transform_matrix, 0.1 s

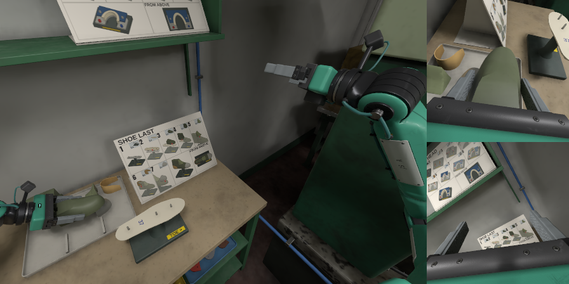R 538 -302 566, 91 40 -7, 34 -86 -39, 110. L 621 355 120, 30 -78 -55, -93 -36 0, 80. Base. Head -14 37. Camera 139 -21 707, 77 -20 -61, -25 -97 0
right matrix: 0.215 0.343 0.914 0.538 -0.328 -0.856 0.399 -0.302 0.920 -0.386 -0.072 0.566; gripper: 0.110
left matrix: 0.201 -0.932 0.301 0.621 -0.516 -0.362 -0.776 0.355 0.832 0.001 -0.554 0.120; gripper: 0.080
base: 0.000 0.000 0.000
head: -0.249 0.651

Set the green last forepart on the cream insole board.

right matrix: 0.214 0.344 0.914 0.538 -0.328 -0.856 0.399 -0.302 0.920 -0.386 -0.071 0.566
left matrix: 0.199 -0.935 0.293 0.612 -0.512 -0.354 -0.783 0.303 0.836 0.006 -0.549 0.140; gripper: 0.070
